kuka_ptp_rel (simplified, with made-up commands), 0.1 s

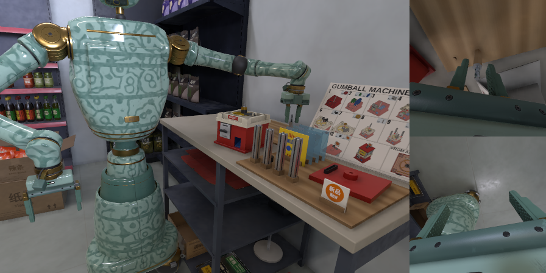R joints 33 54 -64 105 73 -85 73, 359 -293 706, 0 0 -100, 0 -100 0, 110. L joints 55 73 -45 62 113 -107 -13, 430 637 916, -1 -1 -100, 54 84 -1, 33. Torso joints 323. Base. Camera 1113 -237 1143, -82 50 -29, 52 86 3

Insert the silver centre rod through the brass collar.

L: PTP_REL {A1 -0.60, A2 -0.29, A3 -0.06, A4 -0.33, A5 -0.47, A6 1.02, A7 -0.58}
